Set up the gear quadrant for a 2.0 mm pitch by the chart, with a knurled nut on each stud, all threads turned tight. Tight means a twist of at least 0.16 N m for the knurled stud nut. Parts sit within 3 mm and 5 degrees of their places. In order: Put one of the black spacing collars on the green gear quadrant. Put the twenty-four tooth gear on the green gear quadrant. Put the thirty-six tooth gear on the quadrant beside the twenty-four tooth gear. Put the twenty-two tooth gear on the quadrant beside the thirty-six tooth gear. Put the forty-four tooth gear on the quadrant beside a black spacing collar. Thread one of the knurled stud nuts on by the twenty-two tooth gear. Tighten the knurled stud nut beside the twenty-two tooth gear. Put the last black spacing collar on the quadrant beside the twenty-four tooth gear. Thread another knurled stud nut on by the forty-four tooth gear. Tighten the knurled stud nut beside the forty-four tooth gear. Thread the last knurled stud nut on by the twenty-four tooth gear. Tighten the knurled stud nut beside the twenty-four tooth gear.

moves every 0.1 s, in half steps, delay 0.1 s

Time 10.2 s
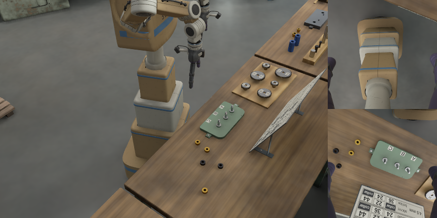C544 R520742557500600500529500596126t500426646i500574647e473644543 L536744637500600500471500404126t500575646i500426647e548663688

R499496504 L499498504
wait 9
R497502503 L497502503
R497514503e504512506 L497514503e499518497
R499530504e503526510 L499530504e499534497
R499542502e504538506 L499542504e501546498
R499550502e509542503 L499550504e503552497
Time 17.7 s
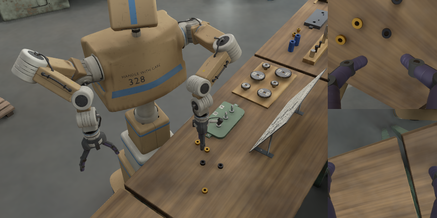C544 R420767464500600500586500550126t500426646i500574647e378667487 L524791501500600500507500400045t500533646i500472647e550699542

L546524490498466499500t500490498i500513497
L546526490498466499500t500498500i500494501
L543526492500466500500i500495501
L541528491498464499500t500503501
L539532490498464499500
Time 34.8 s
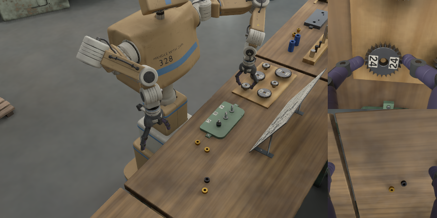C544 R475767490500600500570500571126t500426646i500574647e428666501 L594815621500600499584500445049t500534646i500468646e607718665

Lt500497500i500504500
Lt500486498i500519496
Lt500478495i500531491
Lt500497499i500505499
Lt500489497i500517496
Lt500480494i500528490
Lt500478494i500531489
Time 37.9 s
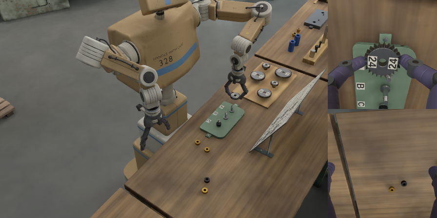C544 R475767490500600500570500571126t500426646i500574647e428666501 L574805590500600500584500446044t500531645i500470646e603711627

hold
L491498482
L481498462
L478500452500498500500
L476502452
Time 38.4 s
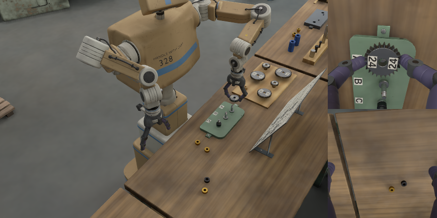C544 R475767490500600500570500571126t500426646i500574647e428666501 L572805586500600500584500446044t500531645i500470646e601712623

L484504467500498500500
L493506485
L497504497
hold
hold
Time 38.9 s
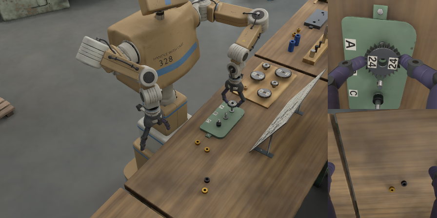C544 R475767490500600500570500571126t500426646i500574647e428666501 L569807577500600500585500447044t500531645i500470646e597714616

hold
L499500502
L499504502
L499506502
L501508503
L501508503
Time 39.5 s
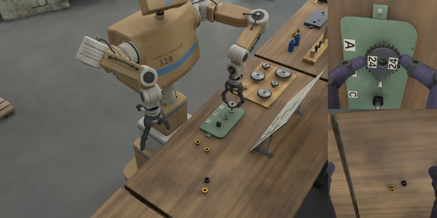C544 R475767490500600500570500571126t500426646i500574647e428666501 L569808577500600500585500447044t500531645i500470646e597714615

L499508502
L499508504
L499508504
L499508502
L499508502
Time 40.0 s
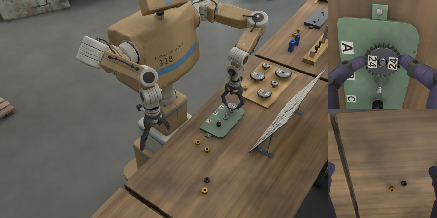C544 R475767490500600500570500571126t500426646i500574647e428666501 L569812577500600500585500447044t500531645i500470646e597717615

L501508503
L501508504
L499508504
L499508502
L499508502
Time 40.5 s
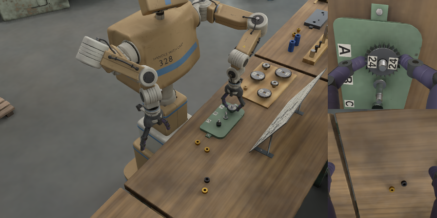C544 R475767490500600500570500571126t500426646i500574647e428666501 L569815577500600500585500447044t500531645i500470646e596719615

L499508502498498499500
L499506502
L501500504500500500500
hold
hold
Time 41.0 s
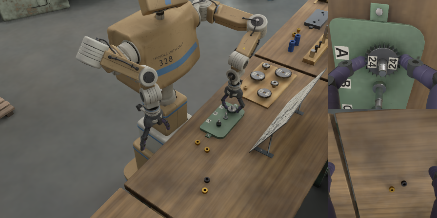C544 R475767490500600500570500571126t500426646i500574647e428666501 L569817577500600500585500448044t500531645i500470646e596721615

L499498502t500483496i500525493
Lt500494499i500509499
Lt500501500i500499500
Lt500503500i500497500
Lt500505500i500496500
Lt500506500i500494500
Lt500504500
Li500497500
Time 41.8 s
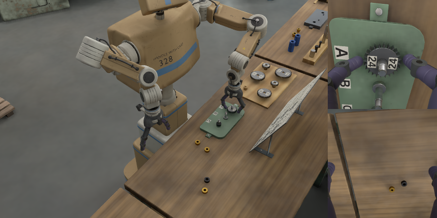C544 R475767490500600500570500571126t500426646i500574647e428666501 L569817577500600500585500448057t500537646i500464646e596721615

hold
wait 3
L499482504
L501466504
L510452508
L522444516t500506500i500494500e513454524
